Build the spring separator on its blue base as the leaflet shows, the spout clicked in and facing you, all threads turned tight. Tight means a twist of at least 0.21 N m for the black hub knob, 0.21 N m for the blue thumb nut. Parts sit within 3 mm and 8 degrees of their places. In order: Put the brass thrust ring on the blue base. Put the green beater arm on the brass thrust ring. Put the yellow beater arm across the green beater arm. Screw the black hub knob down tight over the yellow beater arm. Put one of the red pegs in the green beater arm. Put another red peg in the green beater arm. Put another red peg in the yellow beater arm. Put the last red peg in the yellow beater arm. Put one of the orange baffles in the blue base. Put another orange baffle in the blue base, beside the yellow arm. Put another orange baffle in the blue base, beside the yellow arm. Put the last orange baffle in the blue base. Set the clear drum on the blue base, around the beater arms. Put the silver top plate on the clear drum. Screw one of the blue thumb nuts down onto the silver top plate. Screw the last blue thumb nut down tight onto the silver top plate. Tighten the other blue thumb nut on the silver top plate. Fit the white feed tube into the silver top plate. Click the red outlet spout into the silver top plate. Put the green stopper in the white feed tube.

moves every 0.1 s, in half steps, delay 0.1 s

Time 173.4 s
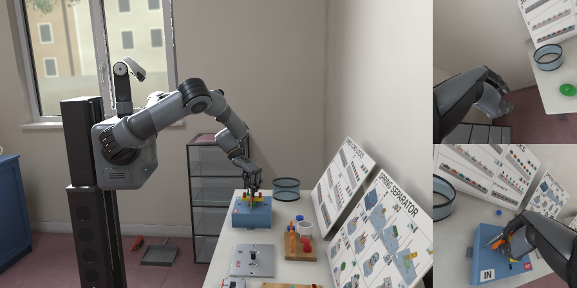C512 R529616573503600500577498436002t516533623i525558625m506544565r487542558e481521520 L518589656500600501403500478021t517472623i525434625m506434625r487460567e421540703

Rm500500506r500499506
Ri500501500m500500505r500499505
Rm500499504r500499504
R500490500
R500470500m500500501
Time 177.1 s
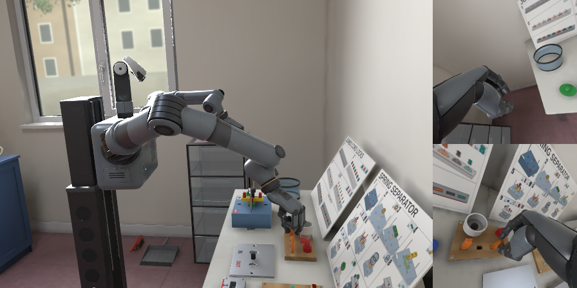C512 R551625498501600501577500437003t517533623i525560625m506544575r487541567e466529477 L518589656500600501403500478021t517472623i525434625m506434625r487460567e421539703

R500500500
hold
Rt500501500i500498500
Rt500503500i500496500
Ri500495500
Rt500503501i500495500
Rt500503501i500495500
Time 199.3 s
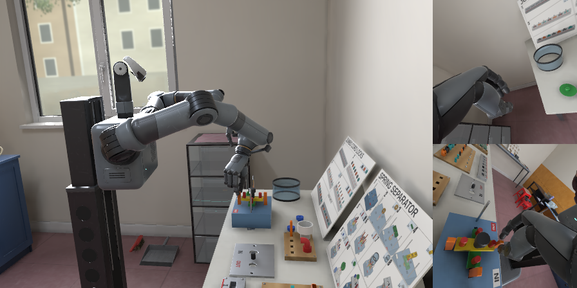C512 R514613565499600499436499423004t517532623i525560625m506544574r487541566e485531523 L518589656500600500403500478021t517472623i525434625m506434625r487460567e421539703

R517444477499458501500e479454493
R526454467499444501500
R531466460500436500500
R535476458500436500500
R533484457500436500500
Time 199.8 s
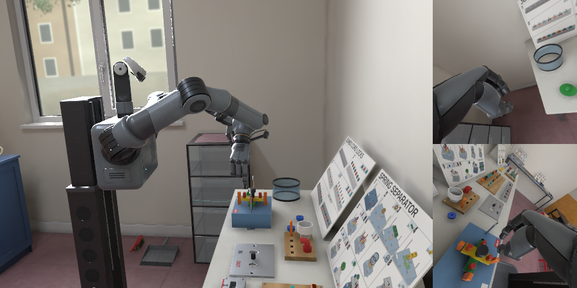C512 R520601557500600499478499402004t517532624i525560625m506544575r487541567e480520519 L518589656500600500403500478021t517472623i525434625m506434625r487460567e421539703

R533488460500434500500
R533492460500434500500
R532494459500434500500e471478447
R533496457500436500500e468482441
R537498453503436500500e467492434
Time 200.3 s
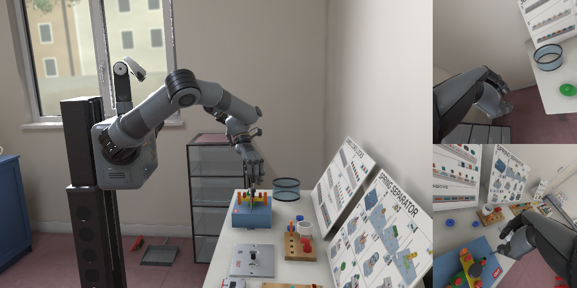C512 R530599545500600499540499408004t517532624i525560625m506544575r487541567e474514506 L518589656500600500403500478021t517472623i525434625m506434625r487460567e421539703

R543502447503438500500
R551510436501448499500
R560518424500464500500
R565530421500482500500
R563544424
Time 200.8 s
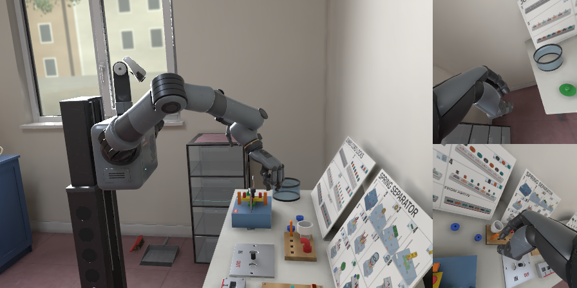C512 R543601528500600500577500436004t517532624i525560625m506544575r487541567e466516489 L518589656500600500403500478021t517472623i525434625m506434625r487460567e421539703

R551560438501500499500
R536566457
R518558479
R506542491
R501522499
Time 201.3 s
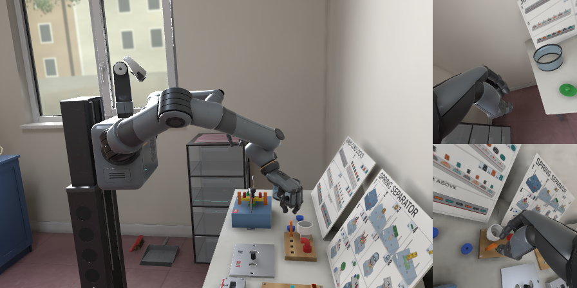C512 R554616516501600500578500437004t517532624i525560625m506544575r487541567e470525485 L518589656500600501403500478021t517472623i525434625m506434625r487460567e421539703

hold
R499500501
hold
hold
hold
R500506500501502501500
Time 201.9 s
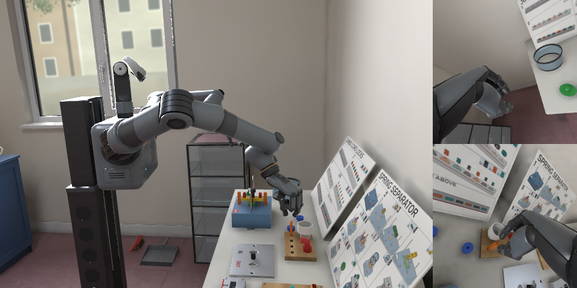C512 R554618516501600500577499437004t517532624i525560625m506544575r487541567e471526486 L518589656500600501403500478021t517472623i525434625m506434625r487460567e421539703

R501512499
R500522500
R500530500e509506508
R499528499
R500518500
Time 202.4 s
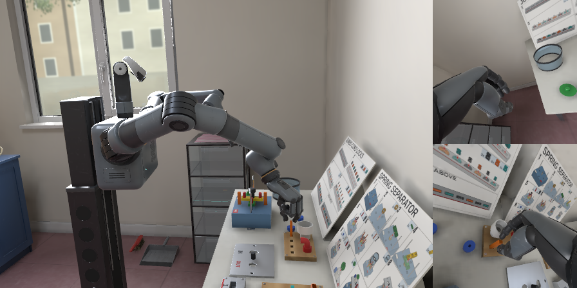C512 R554623516500600501577500436004t517532624i525560625m506544575r487541567e473528487 L518589656500600501403500478021t517472623i525434625m506434625r487460567e421539703

R500510500
hold
Ri500501501
hold
Rt500504500i500499501
Rt500506500i500495500
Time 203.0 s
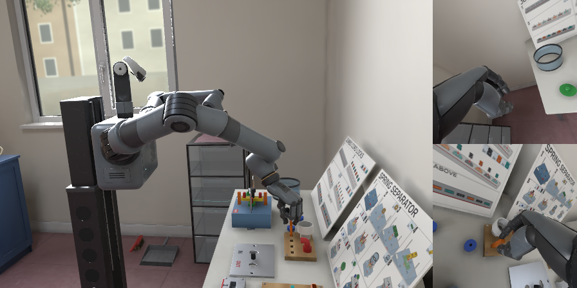C512 R554625516501600501577500436004t517532624i525560625m506544575r487541567e474529488 L518589656500600501403500478021t517472623i525434625m506434625r487460567e421539703

Rt500506500i500494500
Rt500506500i500493500
Rt500504498i499496498
Rt501509497i499491496m500500498r500500498
Rt502514494i499486493m500500497r500500497
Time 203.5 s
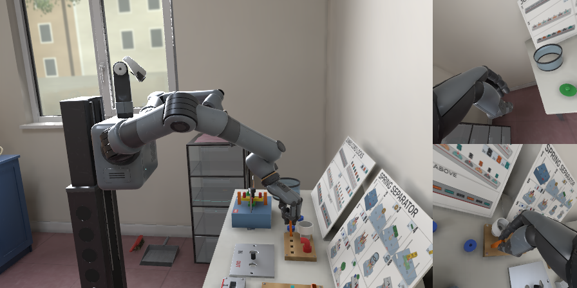C512 R554625516501600501577500436000t516536624i524556626m506544575r487541566e474529488 L518589656500600500403500478021t517472623i525434625m506434625r487460567e421539703

Rt503515495i499486494m500500497
Rt503515495i499485494m500500497r500500497
Rm500500497r500500497
Rm500500497
Rm500500497r500500497
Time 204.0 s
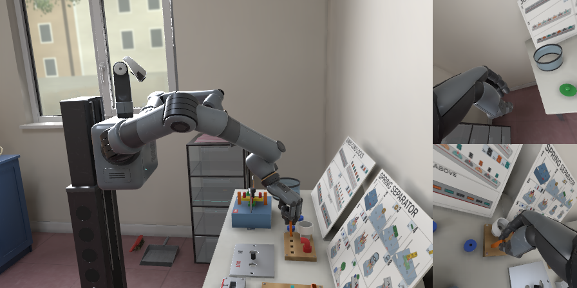C512 R554625516501600501577500436000t515538623i524555625m506544570r487541562e474529488 L518589656500600501403500478021t517472623i525434625m506434625r487460567e421539703

hold
R500496500t504514495m500500497r500501497
R500480500
R497458500m500500497r500501498
R492434506
R486416514
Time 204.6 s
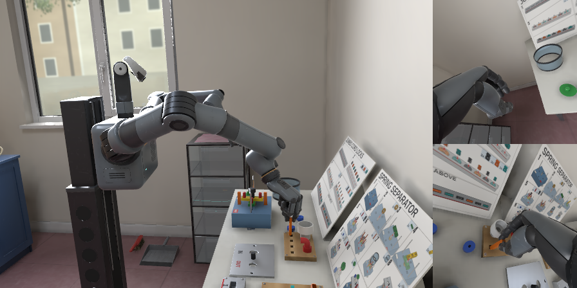C512 R554621516501600501577500436000t516538623i524555625m506544565r487542558e472527487 L518589656500600501403500478021t517472623i525434625m506434625r487460567e421539703

R476408530i499485493m500501499r500501499
R467410540500504500500
R461418546500522500500e485456521
R460430550500544503500
R464448546500568503500
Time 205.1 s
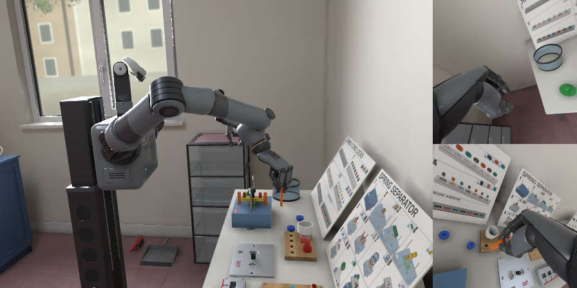C512 R546597524501600501572500431000t515538623i524555625m506545563r486543556e465516487 L518589656500600501403500478021t517472623i525434625m506434625r487460567e421539703

R469464540500588503500
R475474534500600503500
R475480531500602503500e539512574
R475484531500600503500e535518565
R476488530500600503500t505514496
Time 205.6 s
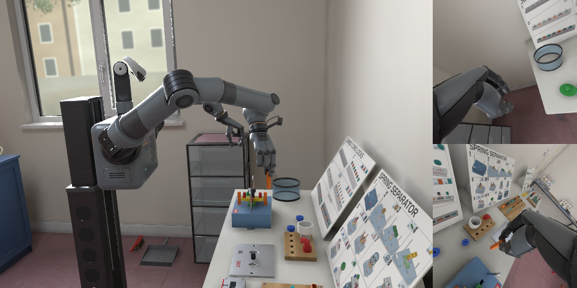C512 R538587535501600502501502400000t515538623i524555625m506545563r486543556e473514504 L518589656500600501403500478021t517472623i525434625m506434625r487460567e421539703

R476494530500600503500
R476498530500600503500
R476504527500600503500
R476510527499600504500e515532496
R476518527499600504500e510528481
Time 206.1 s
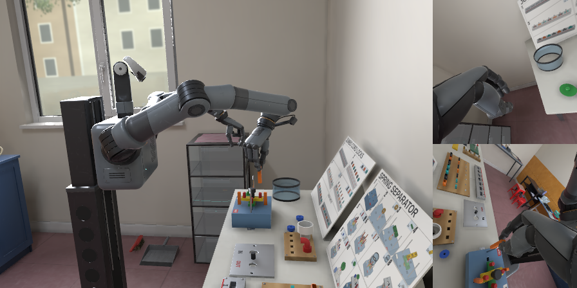C512 R531585543501600503420502440000t516538624i524555625m506545563r486543556e481523511 L518589656500600501403500478021t517472623i525434625m506434625r487460567e421539703

R481526526500600503500e502524463
R483536520500602503500e494518449
R486544514500600503500
R490550510500592503500
R494550506500578503500
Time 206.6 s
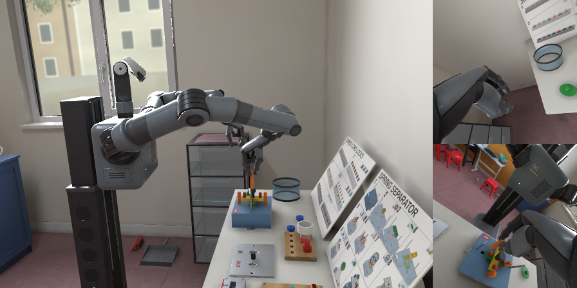C512 R526593550500600502404499529000t516538624i524555625m506545563r486543556e480528501 L518589656500600500403500478021t517472623i525434625m506434625r487460567e421539703

R497546503500550503500
R500538500501524501500
R500524500
hold
R500500500
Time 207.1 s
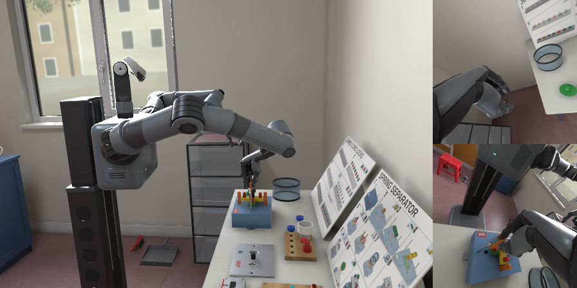C512 R526603550499600502423498564000t516538624i524555625m506545563r486543556e478532493 L518589656500600500403500478021t517472623i525434625m506434625r487460567e421539703

hold
hold
Rt506514495
hold
R501502499500502494500
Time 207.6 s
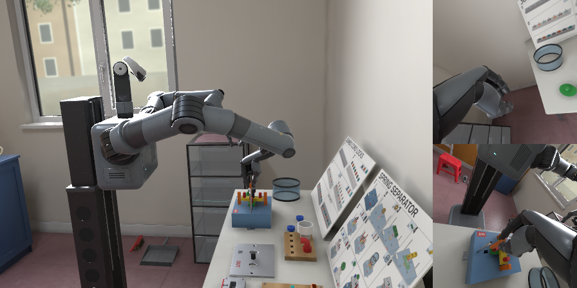C512 R526603551499600502423498564000t516538624i524555625m506545563r486543556e478532493 L518589656500600501403500478021t517472623i525434625m506434625r487460567e421539703

R500506497500504492500
R499510499
R500518500
R500526500
R500532500
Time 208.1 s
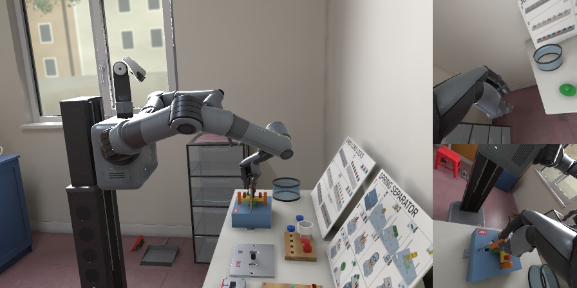C512 R526605550502600502424500565000t518538624i524556625m506545563r486543556e478532492 L518589656500600501403500478021t517472623i525434625m506434625r487460567e421539703

R500530500
R500524500
R499522499e504504504
R500520500
R500518500
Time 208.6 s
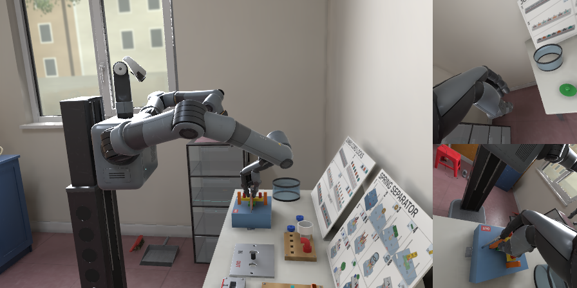C512 R526613550502600502424500565000t518538624i524556625m506545563r486543556e479535492 L518589656500600501403500478021t517472623i525434625m506434625r487460567e421539703

R500514500
R500508500t503514495
hold
hold
Rt502507498i499492497
Rt501500500i500501500
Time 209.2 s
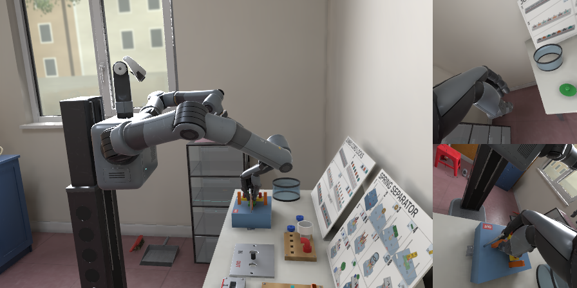C512 R526616550502600502424500565000t517538624i524555625m506545563r486543556e480536493 L518589656500600501403500478021t517472623i525434625m506434625r487460567e421539703

Rt500499500
Rt500498500i500501500
Rt500498500i500502500
Rt501498500i500502500
Rt501497500i500504500
Ri500502500m500499503r500499503
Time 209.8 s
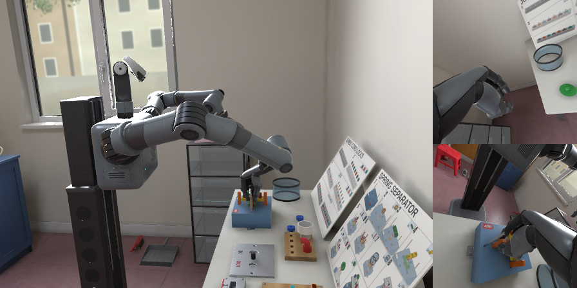C512 R526616550502600502424500565001t517535624i525559625m506545563r486543556e480536493 L518589656500600501403500478021t517472623i525434625m506434625r487460567e421539703

Rt500498500m500499507r500499505
Rm500498507r500499505
Rm500500506r500499506
Rm500501505r500499505
Rr500499504
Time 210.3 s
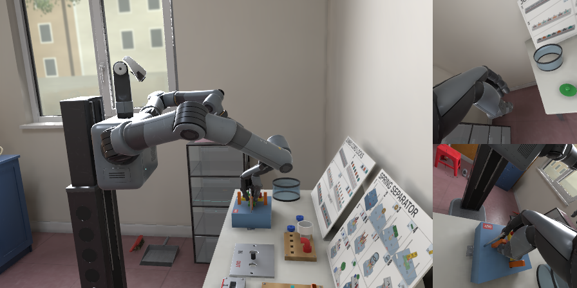C512 R526616550502600502424500565003t517532624i525561625m506543572r487541563e480536493 L518589656500600501403500478021t517472623i525434625m506434625r487460567e421539703

hold
Rm500500501
Rr500500501 Lt500502501i500496501
Lt499517502i502480500m500489501r500500505
Lt499536500i504459495m500466499r500490528
Lt500555487i506446484m500452492r497452547
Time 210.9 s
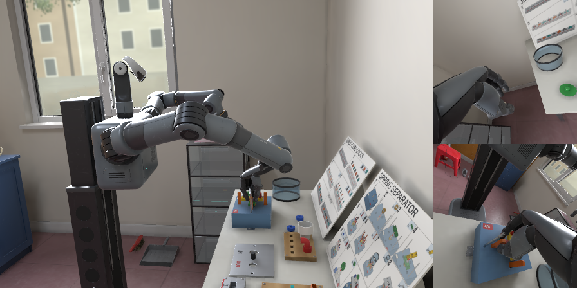C512 R526616550502600502424500565004t517532624i525561625m506544575r487540567e480536493 L518589656500600501403500478040t516481625i526422625m506428625r487460570e421539703

Lt501547482i504461485m500451484r494425535
Lt501530483i502479488r494426510
Li501490493
Lm500493495
Lr499490494
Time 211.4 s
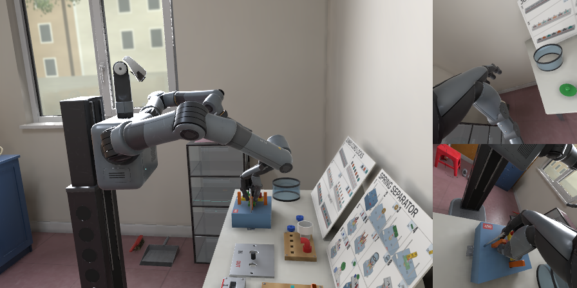C512 R526616550502600502424500565004t517532624i525561625m506544575r487540567e480536493 L518589656500600501403500478096t517536607i532372608m506373610r480377609e421539703

R499498499 L501498499t500498500i500502502m500502502r500497500
R499484499 L506482494t500499500i500501501m500501501
R500464500500498500500 L515464487t500495503i500503502m500502501r500502502
R498442493500482500500 L539462465t500499500i500501500
R497426483500460500500 L564470445t500496503i500503502m500502501
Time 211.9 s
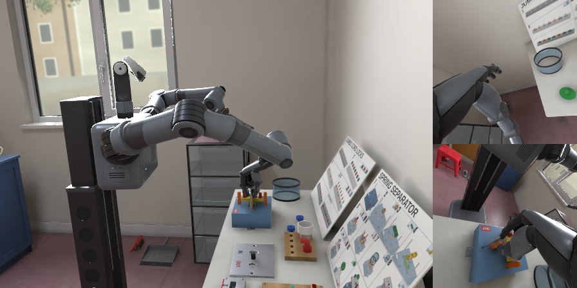C512 R526611550502600502423500564004t517532624i525561625m506544575r487540567e479534492 L521584654500600500403500478096t517534608i532373609m506372610r480373608e424538702

R495420465500438500500 L580486432t500500501i500501501m500500501
R491422446500420500500e493464521 L582498429t500498502m500499500e601448453
R486430434499410501500 L581510428t500501499i500500501m500500501
R482440427497406500500 L578516431500502497500m500501501
R482454424497406500500 L577528432
